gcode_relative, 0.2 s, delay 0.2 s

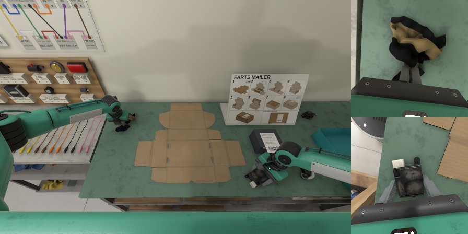R 368 -393 21, -6 12 -99, 90 44 0, 63. L 677 317 16, 17 1 -99, 6 -100 0, 4. Base. Head 0 50. Camera 131 -1 738, 64 0 -77, 0 -100 0

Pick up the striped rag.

T1 G91 G1 X1.0 Y0.1 Z44.7 A0.0 B0.1 C-0.5 S53.7
T2 G91 G1 X0.7 Y0.7 Z47.6 A0.0 B0.0 C0.0 S2.5
